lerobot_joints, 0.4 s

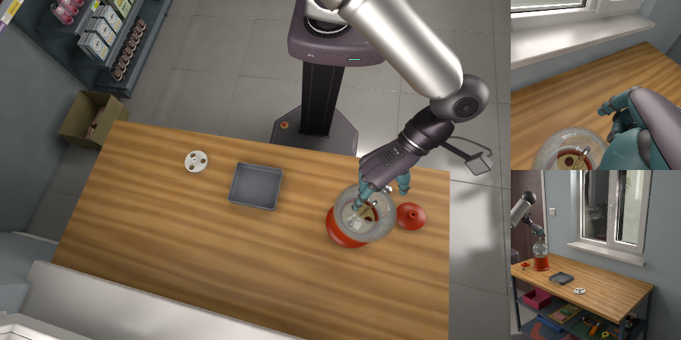R joints 11 44 61 103 94 -76 -30, 551 176 341, 29 17 -94, 49 -87 -1, 63, tips 15 -6 124, 15 100 126, 7 44 74, -10 41 66, -22 39 59. Torso joints 839. Base. Camera 735 27 939, -31 -20 -93, -23 96 -14
{"j1.pos": 11.2, "j2.pos": 44.4, "j3.pos": 60.8, "j4.pos": 102.8, "j5.pos": 94.3, "j6.pos": -75.8, "j7.pos": -30.4, "grip.pos": 66, "thumb_x.pos": 15.2, "thumb_y.pos": -6.2, "thumb_z.pos": 124.5, "index_x.pos": 15.0, "index_y.pos": 99.7, "index_z.pos": 125.5, "middle_x.pos": 6.5, "middle_y.pos": 43.9, "middle_z.pos": 74.0, "ring_x.pos": -9.8, "ring_y.pos": 40.5, "ring_z.pos": 65.6, "little_x.pos": -21.5, "little_y.pos": 38.8, "little_z.pos": 59.4, "t1.pos": 838.9, "forward.pos": 0.0, "left.pos": 0.0, "turn_left.pos": 0.0}

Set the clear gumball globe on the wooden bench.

{"j1.pos": 10.5, "j2.pos": 45.9, "j3.pos": 59.2, "j4.pos": 103.5, "j5.pos": 92.6, "j6.pos": -75.0, "j7.pos": -28.3, "grip.pos": 66, "thumb_x.pos": 15.2, "thumb_y.pos": -6.1, "thumb_z.pos": 124.5, "index_x.pos": 15.1, "index_y.pos": 99.7, "index_z.pos": 125.5, "middle_x.pos": 6.6, "middle_y.pos": 43.9, "middle_z.pos": 74.1, "ring_x.pos": -9.8, "ring_y.pos": 40.5, "ring_z.pos": 65.3, "little_x.pos": -21.0, "little_y.pos": 38.8, "little_z.pos": 59.1, "t1.pos": 838.9, "forward.pos": 0.0, "left.pos": 0.0, "turn_left.pos": 0.0}
